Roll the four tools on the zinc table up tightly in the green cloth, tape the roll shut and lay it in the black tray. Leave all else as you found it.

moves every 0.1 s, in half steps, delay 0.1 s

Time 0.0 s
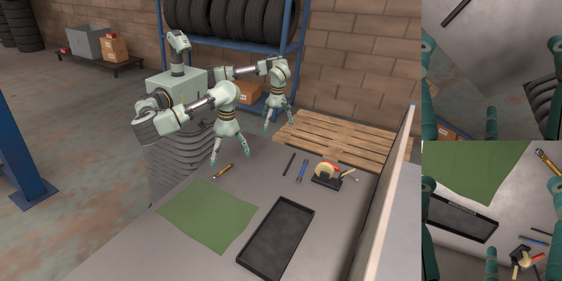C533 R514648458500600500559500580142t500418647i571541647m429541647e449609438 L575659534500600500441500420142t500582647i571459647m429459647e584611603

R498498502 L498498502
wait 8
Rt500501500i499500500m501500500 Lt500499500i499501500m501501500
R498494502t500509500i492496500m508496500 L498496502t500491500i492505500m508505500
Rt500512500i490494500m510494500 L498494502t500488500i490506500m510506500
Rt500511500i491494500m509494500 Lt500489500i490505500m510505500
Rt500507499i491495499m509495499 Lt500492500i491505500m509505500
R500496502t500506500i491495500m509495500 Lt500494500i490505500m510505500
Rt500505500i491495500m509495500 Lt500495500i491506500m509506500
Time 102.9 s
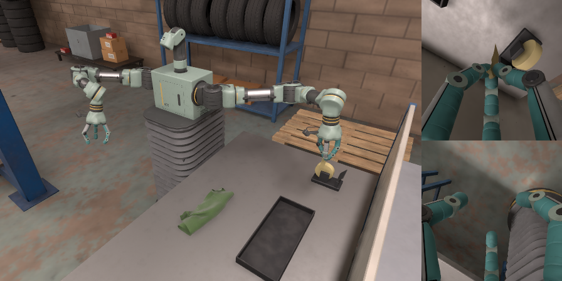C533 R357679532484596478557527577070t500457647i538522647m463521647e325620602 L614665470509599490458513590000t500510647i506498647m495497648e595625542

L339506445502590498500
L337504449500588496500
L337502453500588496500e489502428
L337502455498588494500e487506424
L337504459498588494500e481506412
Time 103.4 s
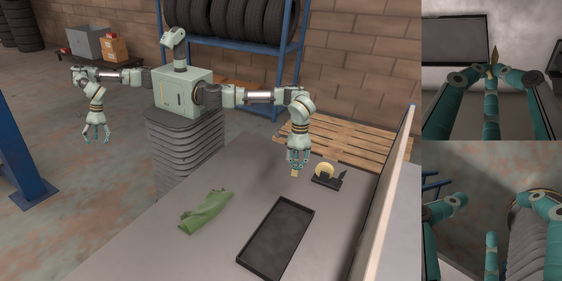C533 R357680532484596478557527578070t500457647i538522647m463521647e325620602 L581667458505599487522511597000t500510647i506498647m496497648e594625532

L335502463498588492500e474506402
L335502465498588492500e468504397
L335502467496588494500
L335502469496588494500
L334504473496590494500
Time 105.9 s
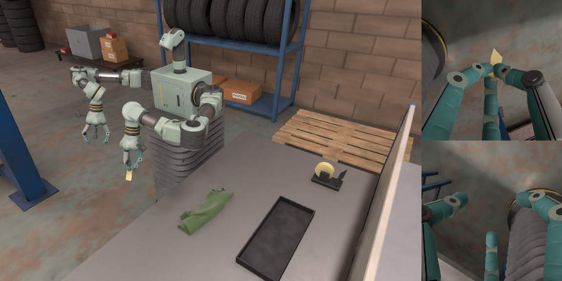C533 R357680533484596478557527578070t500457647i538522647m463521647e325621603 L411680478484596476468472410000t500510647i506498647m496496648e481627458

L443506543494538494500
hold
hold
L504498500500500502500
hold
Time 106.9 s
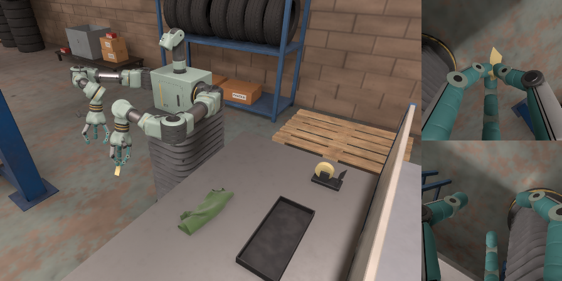C533 R356680533484596478557527578070t500457647i538522647m463521647e325621603 L398682488482595475444469423000t500510647i506498647m496496648e467625463

B507491525
B510488533
B512485539
B514483547
L502498502 B516481553
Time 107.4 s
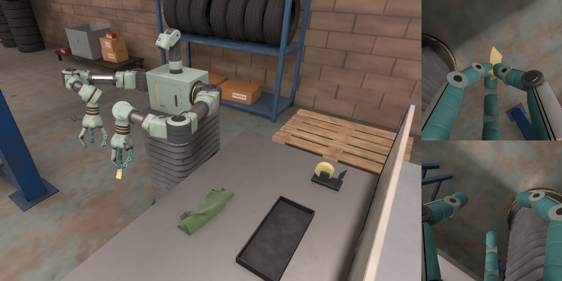C533 R356680522486596477550527583070t500457647i538522647m463521647e318621589 L402682481484595474451469418000t500510647i506498647m496496648e472625463

B518478559
B520476564
B522475570
B524473575
B525472579
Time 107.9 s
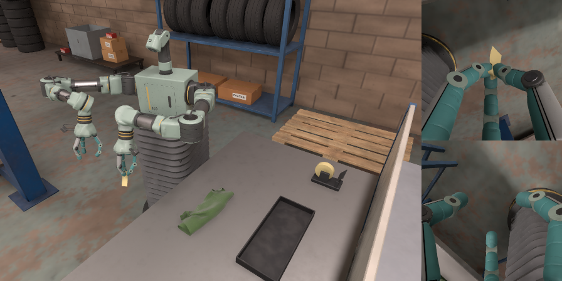C533 R357680500492596474532527591070t500457647i538522647m463521647e307621557 L411681469490595471469469410000t500510647i506498647m496496648e484626465

B526470583
B527470586
B528468589
B528468590
B529467592
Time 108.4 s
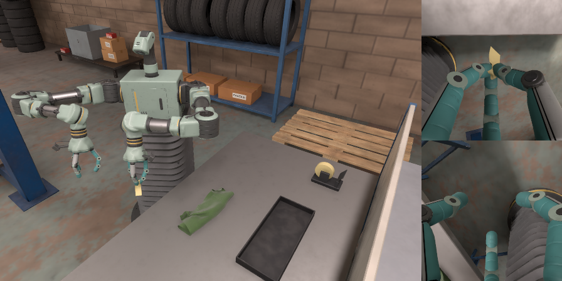C533 R367680469499596473504527596070t500457647i538522647m463521647e302621510 L427682455499595469496469405000t500510647i506498647m496496648e498626473

B529468592
B530467592
B529468592
B529468591
B528469589
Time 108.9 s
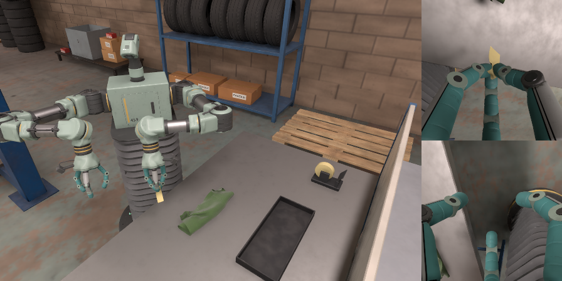C533 R388680440508596474474527593070t500457647i538522647m463521647e314621459 L449682446509595470526469408000t500510647i506498647m496497648e511626485

B527469586
B526470583
B525471579
B523473575
B522475571
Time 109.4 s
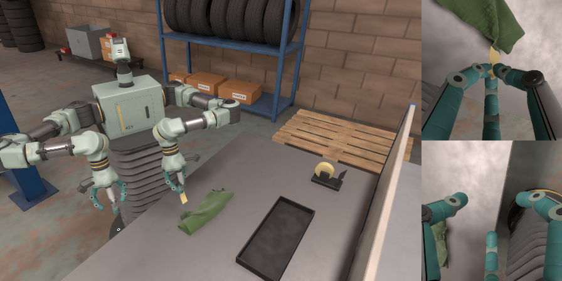C533 R414680421515596478448527581070t500457647i538522647m463521647e338621417 L471682444517595474551469420000t500510647i506498647m496497648e519625500

B520476566
B518478560
B516480553
B515483547
B512485540
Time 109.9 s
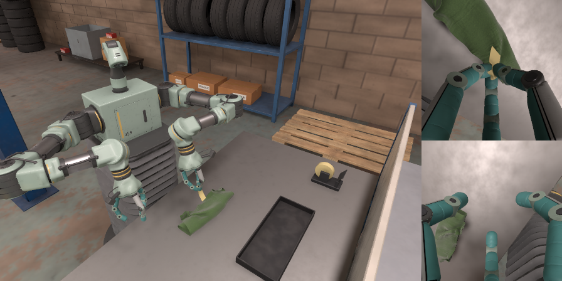C533 R437680412519596481431527567070t500457647i538522647m463521647e363621391 L487682447522595479568469433000t500510647i506498647m495497648e522625512

B510488533
B507490526
B506493519
B503496511
hold
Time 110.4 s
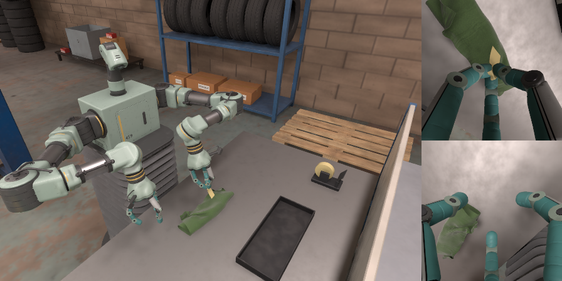C533 R449680409521596484424527559070t500457647i538522647m463521647e378621380 L495682450524595481575469441000t500510647i506498647m495497648e522625518

hold
hold
R500512522502512498500 L492510510496502490500
R501528540504524496500 L486524514490506480500
R501546562508534494500 L478538522485508468500e494500486
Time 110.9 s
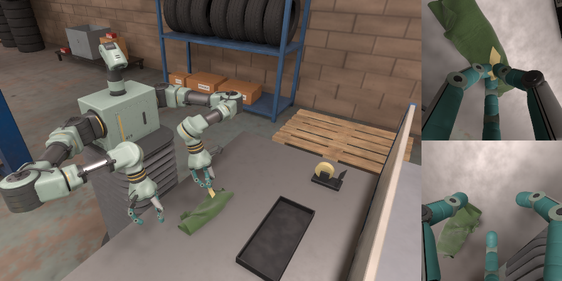C533 R450680410522596484425527560070t500457647i538522647m463521647e379621380 L495682450525595481575468442000t500510647i506498647m495497648e522625518

R503552572508540492500 L474542524481510464500e488484476
R503556576510544492500 L472542526481510462500e479474462
R501556576510546492500 L470544527479512462500e469456449
R501552572510542492500 L470542525481510466500e439420421
R501546562508536494500 L476536522483510470500e410384404
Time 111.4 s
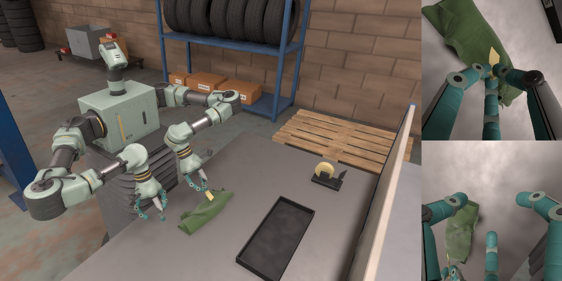C533 R450691423522596483446526580070t500457647i538522647m463521647e392630381 L491690454546583467560444442000t500510647i506498647m495496648e519622512

R501530542506524496500 L486522516490506480500e417400419
Le449442457
L500502508
hold
hold
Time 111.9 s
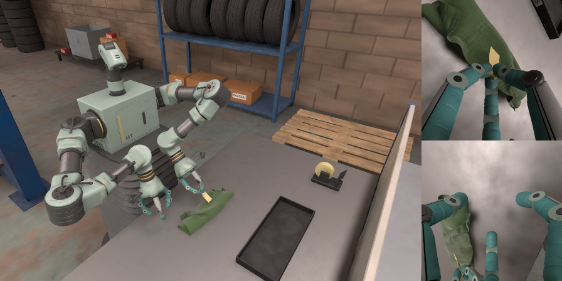C533 R450698431522596483461524589070t500457647i538522647m463521647e400637383 L488695457555573459548432445000t500509647i506498647m495496648e505606498

hold
hold
L500496502
L502496504
hold
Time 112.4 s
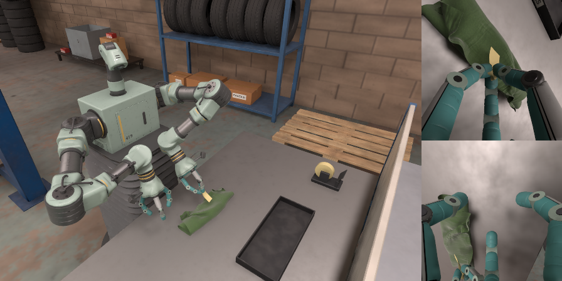C533 R451698431522596484461524589070t500457647i538522647m463521647e399637383 L489695457555573459549433445000t500509647i506498647m495496648e505606499

hold
hold
hold
L494510504e486498486
L490522508e472494472
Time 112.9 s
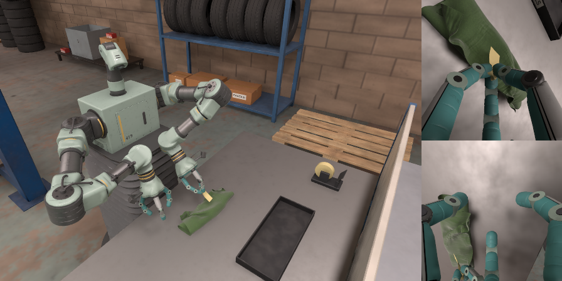C533 R451698431522596484461524589070t500457647i538522647m463521647e399637383 L489695457555573459549433445000t500509647i506498647m495496648e506605499

L488528508e463494465
L490526508e465494467
L490524508e465496469
L490522508e463496469
L488522510e461496469
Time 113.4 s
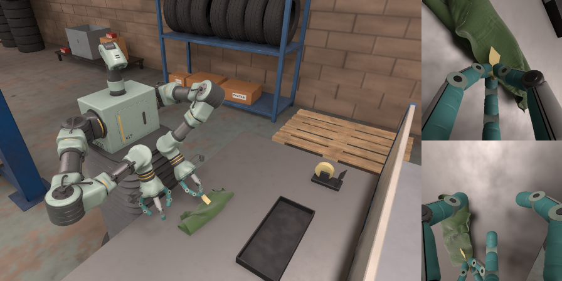C533 R451697431522596484461524589070t500457647i538522647m463521647e399636383 L487701458555573459549433445000t500509647i506498647m495496648e499604492

L490522510e457496467
L492522510e457498469
L494520508e464498473
L496514504e476500482
hold
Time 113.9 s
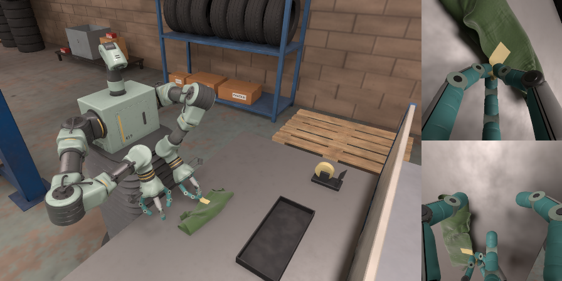C533 R450698431522596484461524589070t500457647i538522647m463521647e400637383 L485706460555573459549433445000t500509647i506498647m495496648e490603485

hold
hold
hold
L504488500502500502500e518494516
L508482496504500506500e537486531
L516480492508500510500e549486545
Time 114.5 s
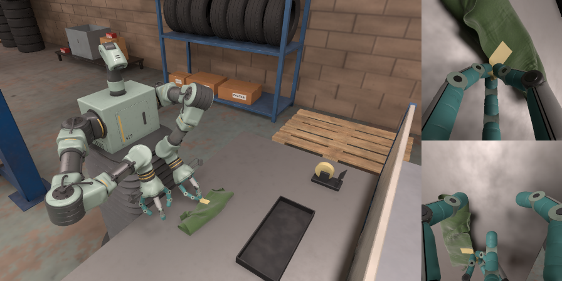C533 R451697431522596484461524589070t500457647i538522647m463521647e400637383 L485706459554574460549433444000t500509647i506498647m495496648e488603484

L522484488508500512500e557490551
L526490486508500512500e551494547
L524492484508500512500e541496541
L516496490
hold
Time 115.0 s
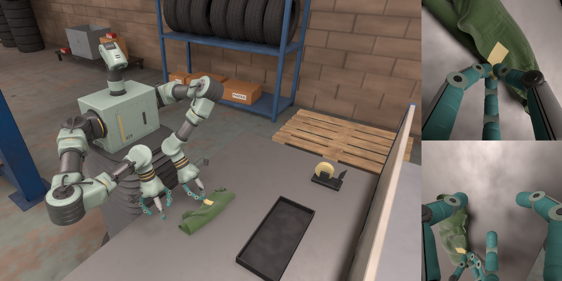C533 R451698431522596484461524589070t500457647i538522647m463521647e400636383 L490704456548580465554441440000t500509647i506498647m495496648e498600493

hold
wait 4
L502498504
hold
hold
hold
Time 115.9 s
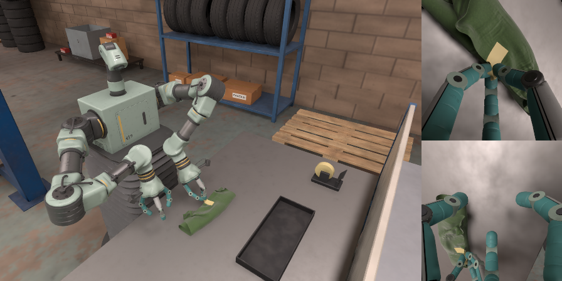C533 R451698431522596484461524589070t500457647i538522647m463521647e399637383 L490704456547581465555442440000t500509647i506498647m496496648e499599495

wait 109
L504500498498500498500
L510500496
L514500492496500496500
L516500492496500496500
hold
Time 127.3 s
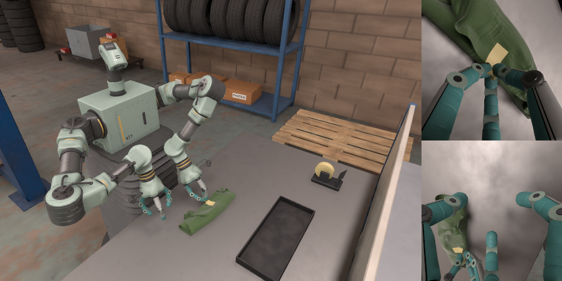C533 R451698431522596484461524589070t500457647i538522647m463521647e399637383 L492704455548580464554440441000t500509647i506498647m496496648e500600495

hold
hold
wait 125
L500498504510500510500
L500500504520500524500
L502500504531498537500
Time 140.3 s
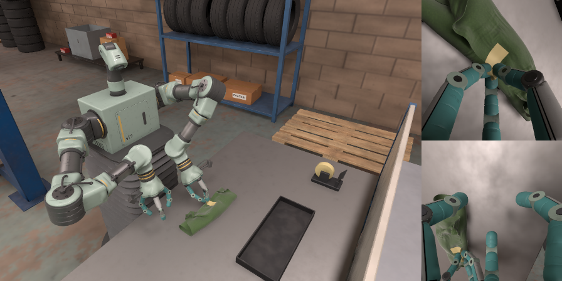C533 R451698431522596484461524589070t500457647i538522647m463521647e399637383 L493704454549580464554440440000t500510647i506498647m495497648e500600495

L500504502533498545500e557512561
L502506498533500545500e557530555
L502508496527500542500t500485492m519512487e553546545
L502506496518502528500t500494495i490504493m509506492e534538527
Lt500510498i508494498m491496497
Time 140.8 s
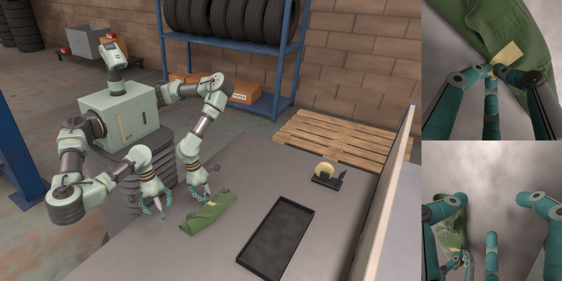C533 R451697431522596483461524589070t500457647i538522647m463521647e399637383 L493706455524596484567472431000t500510647i506498647m496497648e510602506

L498498502t500521500i520487500m478488499
L498498504500500502500t500521501i523485501m477486500
Li520488501m482490501
Lt500504500i508495500m493496500
Li502499500
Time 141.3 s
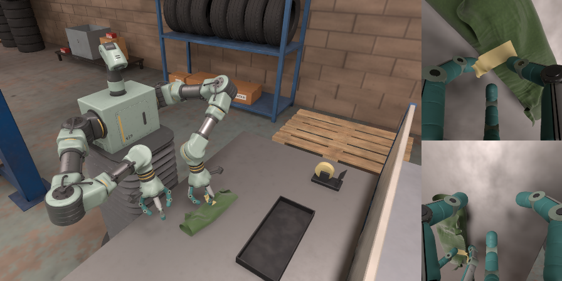C533 R450697431522596484461524589070t500457647i538522647m463521647e399637383 L493706454517598488568480430045t500531647i526485647m474485646e513605508

Li499501500
L498498504
L496498506
L494498508
L492498508
L492500508
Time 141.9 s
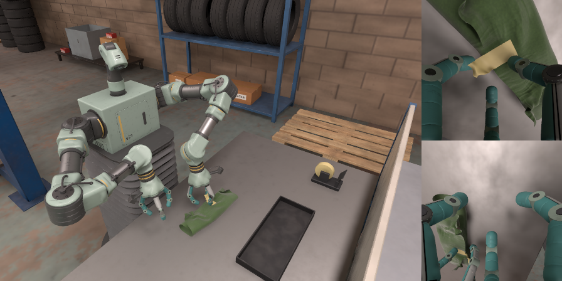C533 R451698431522596484461524589070t500457647i538522647m463521647e399637383 L492706455517598488568480430048t500532647i528484646m472484646e513605508

L492500508
L494500510
L494500510
L494500510
L494498508
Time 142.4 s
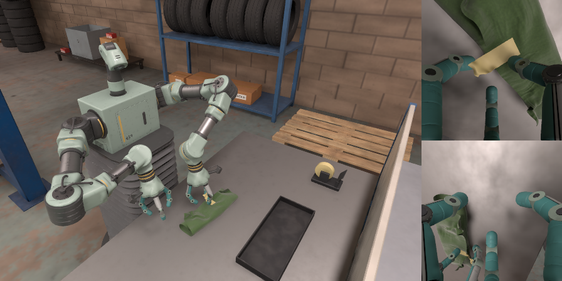C533 R451698431522596484461524589070t500457647i538522647m463521647e399637383 L491707456517598488568480430048t500532647i528484646m472484646e513605508

L494500508
L494500508
L494500508
L492498508
L492498508
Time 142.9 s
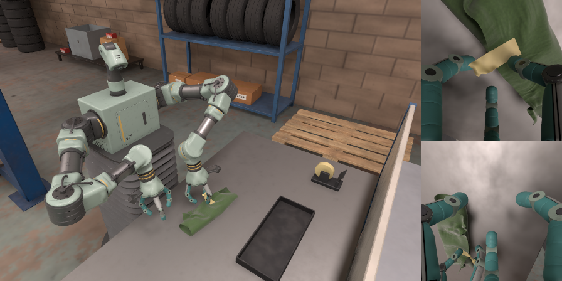C533 R451698431522596484461524589070t500457647i538522647m463521647e399637383 L490707457517598488568480430048t500532647i528484646m472484646e513605508

L492498508
hold
hold
hold
hold
hold
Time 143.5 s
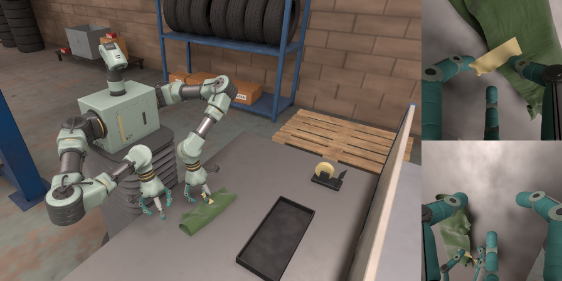C533 R451698431522596484461524589070t500457647i538522647m463521647e399637383 L489707458517598488568480430048t500532647i528484646m472484646e513605508

L504500500502500502500
L508502496
L510502492504500504500
L512504490504500506500
L512506490506500508500
L512508492506500508500
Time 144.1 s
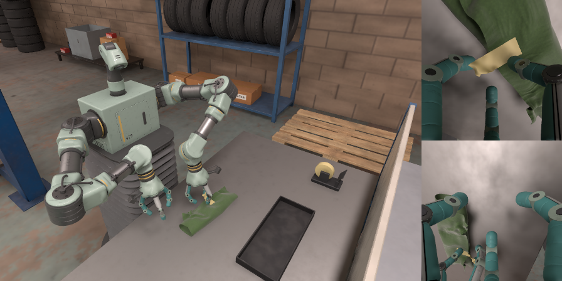C533 R450697431522596483461524589070t500457647i538522647m463521647e399637383 L490707457515598490568482429048t500532647i528484646m472484646e513606508

Lt500501500
L502506500
hold
hold
hold
hold
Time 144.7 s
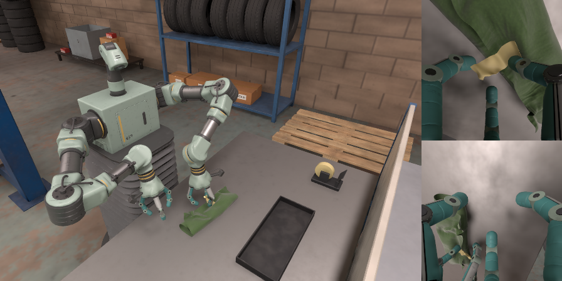C533 R451698431522596484461524589070t500457647i538522647m463521647e399637383 L492709455512599492569486429048t500533647i528484646m472484646e513608508

Lt500505500i504497500m496498500
Lt500512500i510494500m491495500
L498502504t500513500i509495500
L496500506t500511500
L494500508t500507500
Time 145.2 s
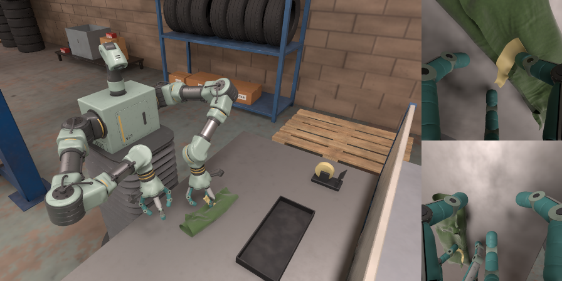C533 R451697431522596484461524589070t500457647i538522647m463521647e399637383 L492709456512599493569486429068t500543646i536479646m465480646e513608508

L494498508m499499500
L494498508t500502500
L494498508
L494500508t500499500
L494500508t500498500
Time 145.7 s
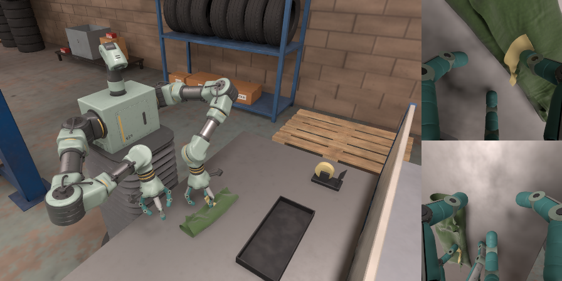C533 R451698431522596484461524589070t500457647i538522647m463521647e399637383 L490709457512599492569486429073t500548646i537479646m463479646e514608508

Lt500497500
Lt500496500
hold
Lt500496500
Lt500496500
L500498504t500496500
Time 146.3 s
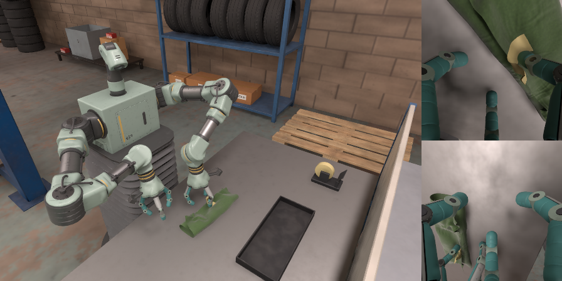C533 R451698431522596484461524589070t500457647i538522647m463521647e399637383 L490709457512599492569486429071t500545646i537479646m463479646e514608508

L500492504t500496500
L500488504t500496500
L500482506502500502500
L502480508502500504500
L502478510504500506500e504488512
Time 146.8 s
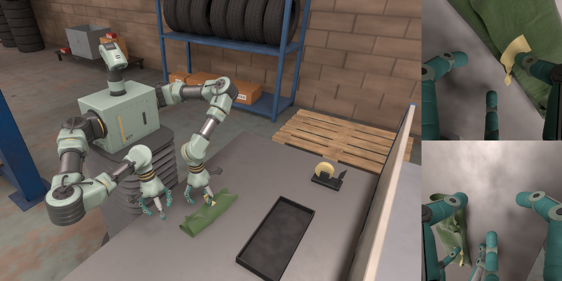C533 R451698431522596484461524589070t500457647i538522647m463521647e399637383 L490708458512599493569487429068t500541647i537479646m463479646e514607509

L502480512504500508500t500502500e504488514
L500484510504500506500
hold
hold
hold
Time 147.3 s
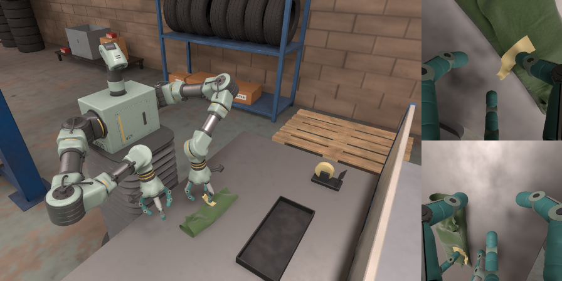C533 R451698431522596484461524589070t500457647i538522647m463521647e399637383 L490705459508600496569491429069t500543647i537479646m463479646e514604511

L500498502
L500500502
L504506498
L506514496
L508516494
L506514496
L508504496
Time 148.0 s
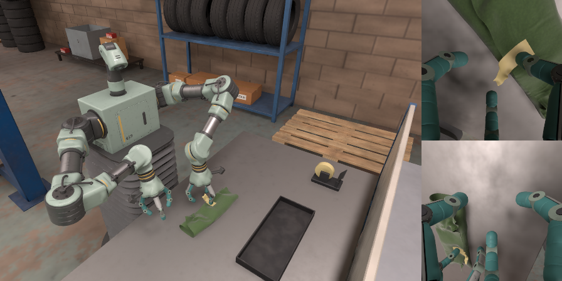C533 R451698431522596484461524589070t500457647i538522647m463521647e399637383 L491707458508600496570492429069t500543647i537479646m463479646e514606511

L508498496
L510492496
L510490496
L506488498
L502486500
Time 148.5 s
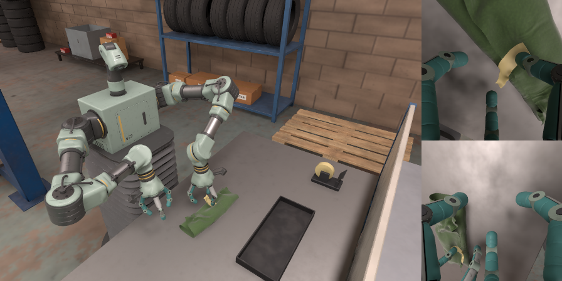C533 R451697431522596484461524589070t500457647i538522647m463521647e399637383 L493707457508600496569492429069t500542646i537479646m463479646e514607510

L494484506t500501500
L488484510
L488488510
hold
hold
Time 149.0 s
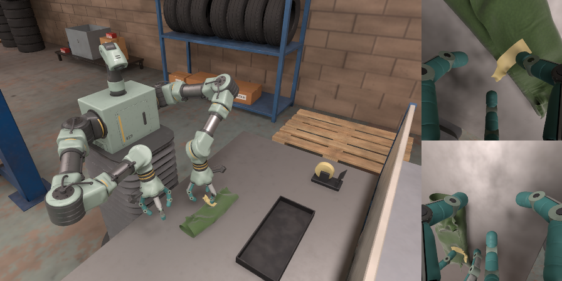C533 R451697431522596484461524589070t500457647i538522647m463521647e399637383 L492704458508600496570491429069t500543646i537479646m463479646e514605511

hold
L490498504
L480500508
L472500512
L472502516
L478506514
